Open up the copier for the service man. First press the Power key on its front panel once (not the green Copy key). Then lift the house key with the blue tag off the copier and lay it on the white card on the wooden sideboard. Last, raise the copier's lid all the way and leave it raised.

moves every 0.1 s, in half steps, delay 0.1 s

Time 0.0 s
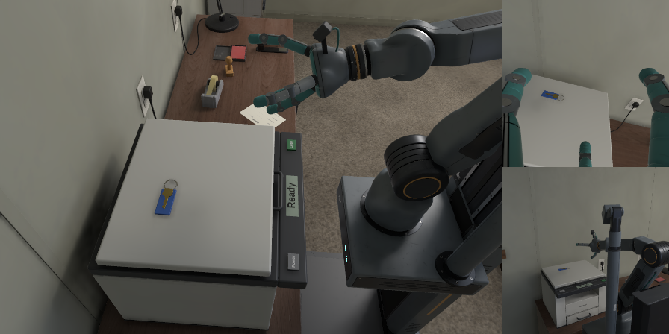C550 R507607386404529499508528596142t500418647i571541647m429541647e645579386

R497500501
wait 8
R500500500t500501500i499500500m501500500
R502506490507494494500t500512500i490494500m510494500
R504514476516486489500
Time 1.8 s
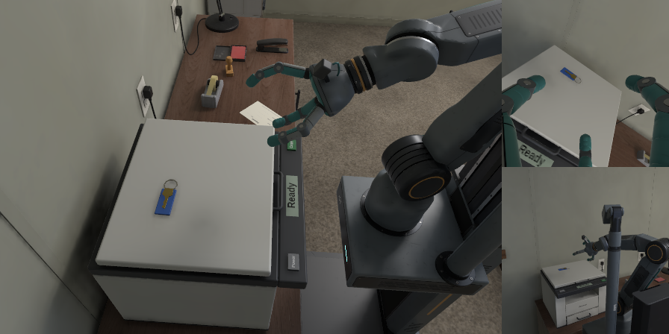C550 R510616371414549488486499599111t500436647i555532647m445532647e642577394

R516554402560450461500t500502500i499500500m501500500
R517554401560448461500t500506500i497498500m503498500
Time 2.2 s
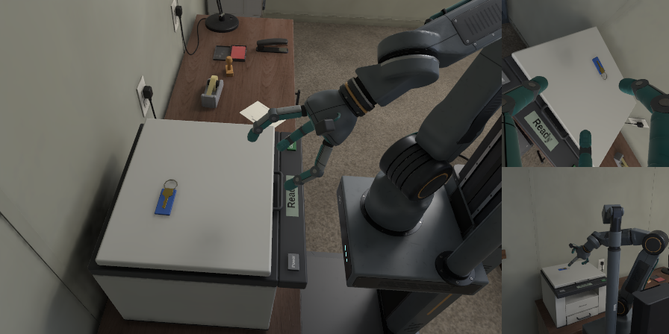C550 R514625356430570487457473586099t500439647i548528647m452528647e628573401

R518556399559450458500
R517556401559450460500i502501500m498501500
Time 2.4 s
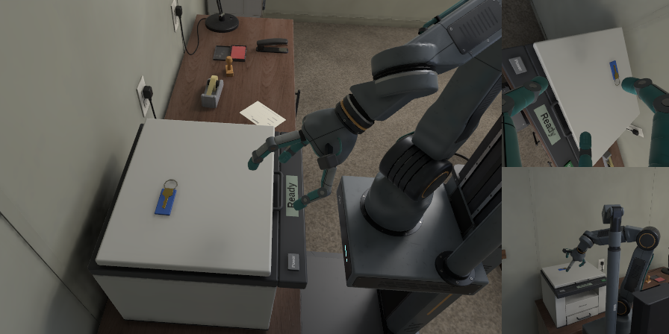C550 R515630348440579491443465574105t500439647i552530646m448530646e619570400

R517554405555452463500
R515550415550456465500
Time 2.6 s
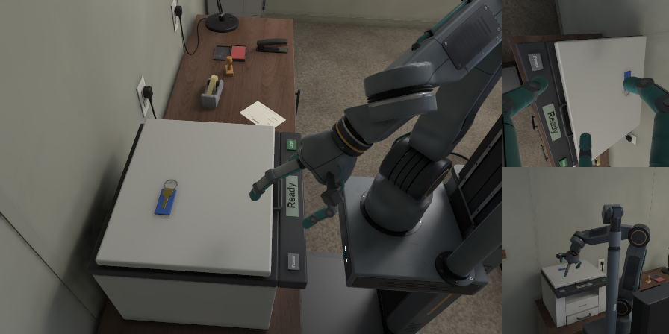C550 R518636339452588499427460556107t500439646i553531646m447531646e604567392

R512538431541466472500
R509528449529474478500
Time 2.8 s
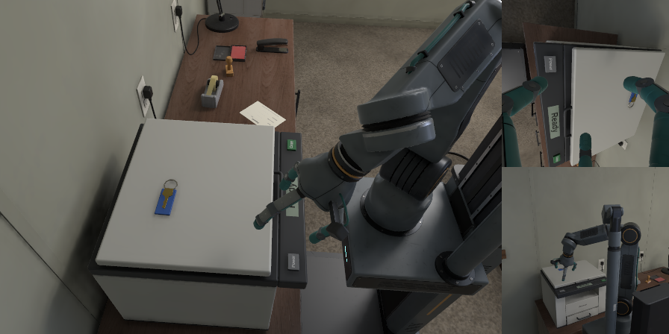C550 R519638334457590504420460545107t500439646i553531647m447531647e600566389

R506516470
R504508486508492492500
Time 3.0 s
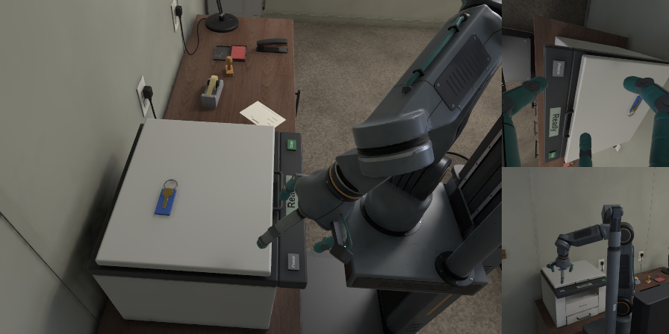C550 R519641330462592509415462536107t500439646i553531647m447531647e595566383

hold
hold
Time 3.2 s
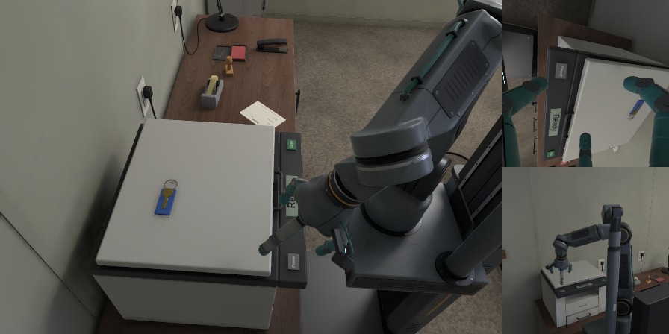C550 R520641329464593510413463534107t500439646i553531647m447531647e593567381

R499500502500500500500
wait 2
R491510507
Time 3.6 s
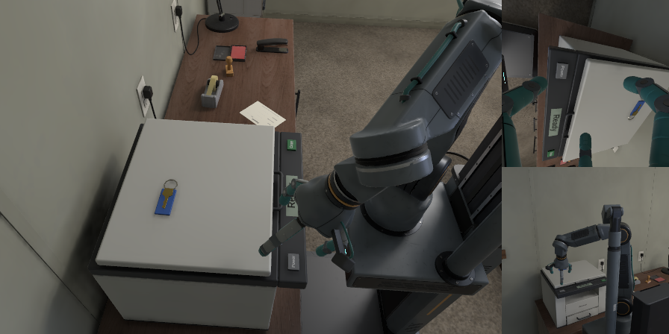C550 R520642329464593510413463533107t500439646i553531647m447531647e593567381

R480524511
R465544520
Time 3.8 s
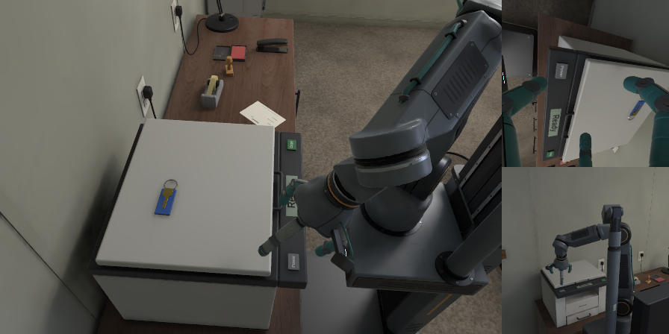C550 R519642329464593510413463533107t500439646i553531647m447531647e593567380

R456558522
R455562524
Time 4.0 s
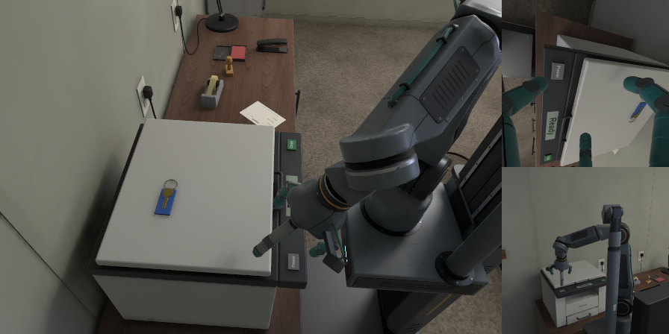C550 R516647331464593510413463533107t500439646i553531647m447531647e590567379

R461558520
R474550515
